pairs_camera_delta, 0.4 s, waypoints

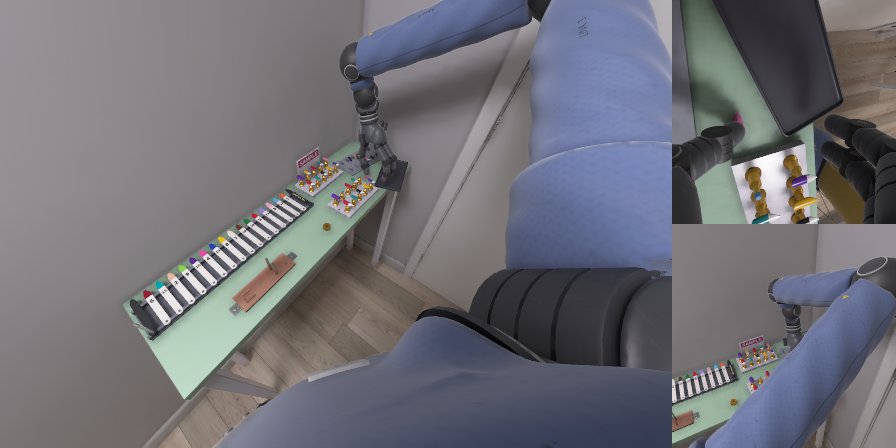R 152 -197 845, 23 80 56, 62 33 -72, 80, tips 0 -52 177, 15 50 178, -15 51 178. Base. Camera 572, 0 -64 -77

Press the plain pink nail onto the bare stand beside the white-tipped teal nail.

position x=+11 y=+7 z=-9 rotation rx=-0.1 ry=-1.9 rz=-2.3 grip=+1 thumb thumb_x=+0 thumb_y=+0 thumb_z=+0 index index_x=+0 index_y=+0 index_z=+0 middle middle_x=+0 middle_y=+0 middle_z=+0 | base forward=+0 left=+0 turn_left=+0.0
